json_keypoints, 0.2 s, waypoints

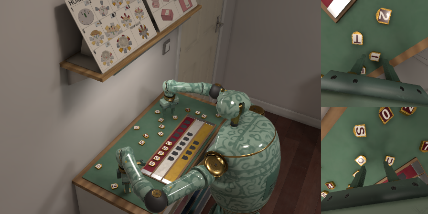R 608 -159 59, 2 -2 -100, -36 -93 1, 51. L 451 423 46, -1 0 -100, -71 71 0, 51. Base. Camera -316 1269 1407, 45 -65 -61, -81 -59 3
{"right": {"points": [605.8, -157.2, 179.2, 621.0, -126.5, 58.9, 595.3, -192.3, 59.5]}, "left": {"points": [452.0, 422.7, 166.1, 426.3, 447.7, 46.3, 476.0, 397.6, 46.0]}, "base": [0.0, 0.0, 0.000]}

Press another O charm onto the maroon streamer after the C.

{"right": {"points": [640.3, -127.9, 169.2, 637.1, -93.6, 49.0, 643.3, -163.9, 49.4]}, "left": {"points": [452.6, 421.3, 166.4, 426.9, 447.8, 46.8, 476.4, 397.3, 45.9]}, "base": [0.0, -0.1, 0.000]}
